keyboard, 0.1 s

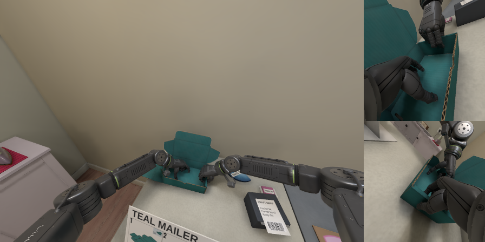R 118 612 351, -8 100 2, -97 -8 23, 3, tips 13 27 105, 17 43 100, 5 43 59, -8 37 46, -18 35 42. L 5 618 393, 18 97 -16, -86 8 -50, 45, tips 13 0 104, 13 -78 105, 6 -37 62, -8 -33 56, -18 -33 50. Base. Camera 1450, 0 55 83, 100 0 0

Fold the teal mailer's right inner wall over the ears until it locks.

R> x3 L> d2 k1 q2 l1 x1
